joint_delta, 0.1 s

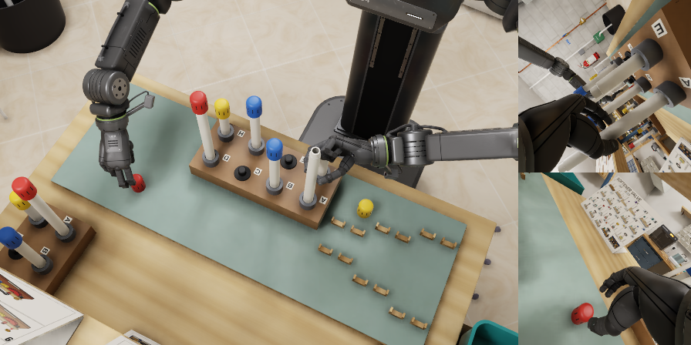R joints 73 53 -80 61 101 -48 -29, 641 -372 95, 0 0 -100, 87 48 0, 42, tips 13 12 104, 20 67 105, 5 67 106, -8 34 55, -18 34 49. L joints 92 43 -125 118 -68 -31 63, 512 5 181, 91 -39 -12, 39 92 -3, 24, tips 13 -20 105, 20 -56 106, 5 -57 105, -8 -36 47, -18 -35 43. Torso joints 736. Base. Camera 996 155 1155, -40 -23 -89, -45 89 -3

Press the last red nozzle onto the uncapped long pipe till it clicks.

R502501500502499498502500t500500500i500500500r500500500l500500500 L501532503556572492440512t500506500i500493500m500494500r500501504l500501504 T498 B500500500
